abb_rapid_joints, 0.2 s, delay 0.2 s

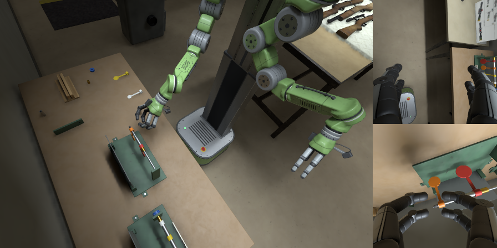R joints -28 -13 45 61 -10 -60 -17, 609 -14 127, 74 0 -67, 23 94 25, 23, tips 18 -19 131, 18 20 131, -18 20 131, -18 -20 131. L joints 85 -38 79 76 65 -120 139, 217 589 260, 43 27 -86, 90 -13 41, 126, tips 18 74 147, 18 -74 147, -18 -74 147, -18 74 147. Torso joints 839. Base. Camera 806 427 948, -40 -33 -86, -77 62 12
T_ROB_R: MoveAbsJ [-28.0,-13.2,45.0,60.7,-10.5,-60.0,-16.9], vmax, fine, tool0;
T_ROB_R: g_MoveTo 23.3;
T_ROB_R: Set_thumb [17.9,-19.3,131.0];
T_ROB_R: Set_index [18.4,20.0,130.8];
T_ROB_R: Set_middle [-18.4,19.9,131.2];
T_ROB_R: Set_ring [-18.4,-19.9,130.8];
T_ROB_L: MoveAbsJ [85.1,-37.6,78.9,76.0,64.9,-119.5,138.9], vmax, fine, tool0;
T_ROB_L: g_MoveTo 126.1;
T_ROB_L: Set_thumb [18.4,74.0,146.6];
T_ROB_L: Set_index [18.4,-74.1,146.5];
T_ROB_L: Set_middle [-18.4,-74.1,146.5];
T_ROB_L: Set_ring [-18.4,74.1,146.5];
Set_torso [839.1];
Set_base [0.0,0.0,0.0];

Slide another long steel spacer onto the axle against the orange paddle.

T_ROB_R: MoveAbsJ [-20.8,-20.7,50.0,66.4,6.9,-60.7,-8.5], vmax, fine, tool0;
T_ROB_R: g_MoveTo 23.2;
T_ROB_R: Set_thumb [17.9,-19.2,131.1];
T_ROB_R: Set_index [18.4,20.5,131.0];
T_ROB_R: Set_middle [-18.4,20.1,131.2];
T_ROB_R: Set_ring [-18.4,-20.3,130.7];
